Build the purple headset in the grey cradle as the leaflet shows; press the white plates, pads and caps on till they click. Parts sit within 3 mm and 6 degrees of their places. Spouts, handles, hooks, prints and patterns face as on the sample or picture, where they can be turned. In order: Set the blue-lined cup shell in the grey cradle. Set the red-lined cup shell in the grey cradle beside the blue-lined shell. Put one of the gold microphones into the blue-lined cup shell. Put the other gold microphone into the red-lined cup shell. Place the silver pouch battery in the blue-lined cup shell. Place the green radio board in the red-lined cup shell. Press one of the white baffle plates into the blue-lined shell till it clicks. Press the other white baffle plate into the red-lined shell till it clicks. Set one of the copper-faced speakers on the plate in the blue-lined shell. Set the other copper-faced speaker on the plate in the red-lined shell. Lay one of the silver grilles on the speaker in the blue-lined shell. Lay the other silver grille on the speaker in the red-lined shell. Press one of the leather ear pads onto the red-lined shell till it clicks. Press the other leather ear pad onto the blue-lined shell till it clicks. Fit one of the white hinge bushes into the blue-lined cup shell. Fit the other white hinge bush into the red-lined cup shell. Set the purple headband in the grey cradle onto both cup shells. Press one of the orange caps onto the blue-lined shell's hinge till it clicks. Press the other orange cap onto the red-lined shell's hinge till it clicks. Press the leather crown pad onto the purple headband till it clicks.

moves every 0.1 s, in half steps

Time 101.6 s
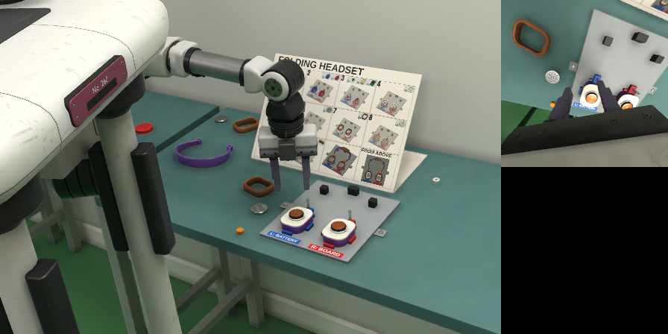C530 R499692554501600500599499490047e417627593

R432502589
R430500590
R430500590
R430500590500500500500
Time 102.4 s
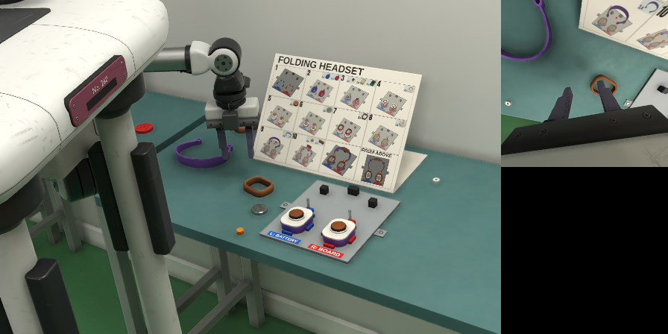C530 R472692593501600500599499490047e381630587

R462500605
R470500609
R477500610
R482500612501502502500
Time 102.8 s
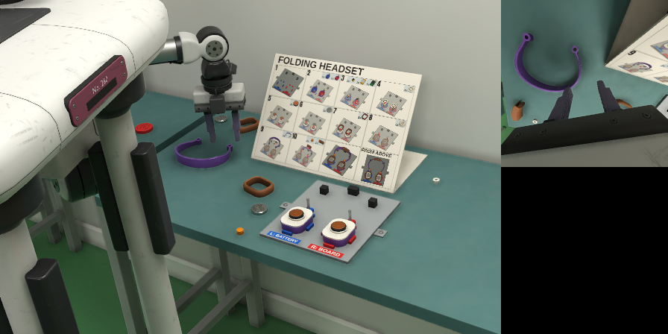C530 R465692615501600499599499490047e379631586

R486500613
R490502611
R492502611502500499500
R493500612
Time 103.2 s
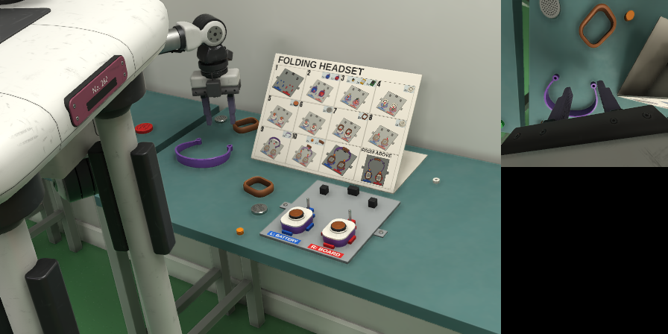C530 R462692638500600499599500489047e387632589

R491504613
R493510612
R492520606
R494530595
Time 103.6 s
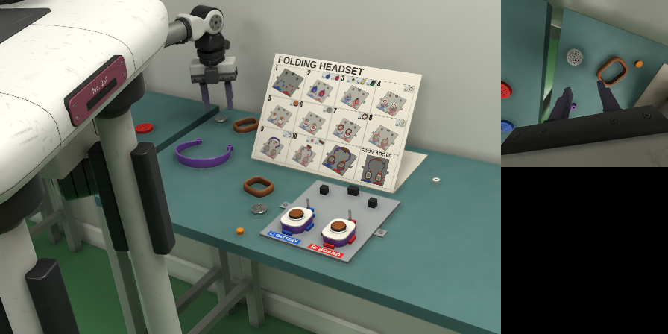C530 R460694662501600499599499489047e402635593

R496540566
R500542539
R501532519
R501518508
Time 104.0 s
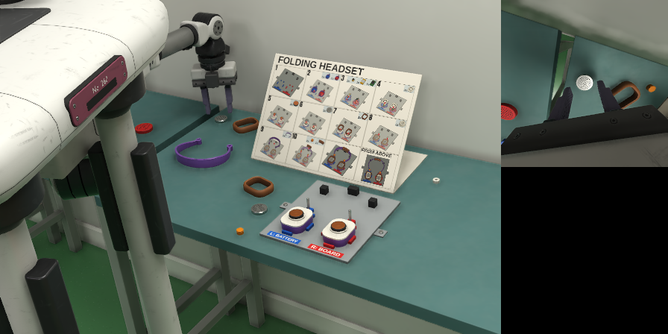C530 R459701671501600500599499489047e413640594

R501506502
R500502500500500500500
hold
hold
R502500499
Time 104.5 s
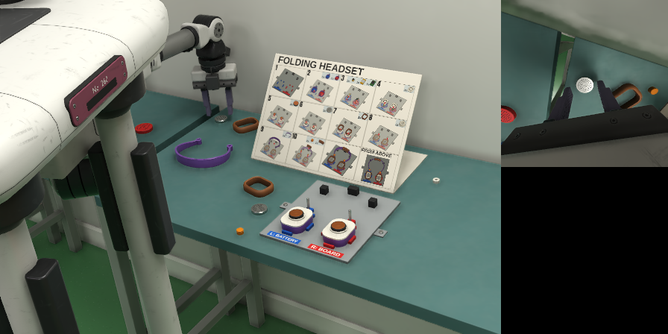C530 R460702672501600500599499489047e413641594

hold
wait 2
R500510500
R501518502501500502500
R501522502
